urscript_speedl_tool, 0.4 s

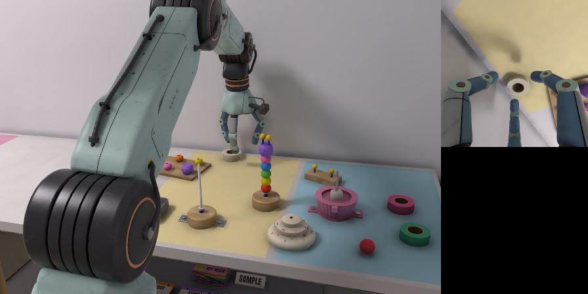R 34 422 1084, 2 100 7, -98 3 -21, 64, tips 0 -40 147, 35 20 146, -35 20 147. Base. Camera 475, -1 37 93, 100 4 0

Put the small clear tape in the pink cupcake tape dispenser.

speedl(in_tool([-0.024, 0.024, 0.001, 0.02, -0.03, -0.07]), a=5)
rq_move(140)
set_thumb([0.000, 0.000, 0.000])
set_index([0.000, 0.000, 0.000])
set_middle([0.000, 0.000, 0.000])
set_base([0.000, 0.000, 0.000])
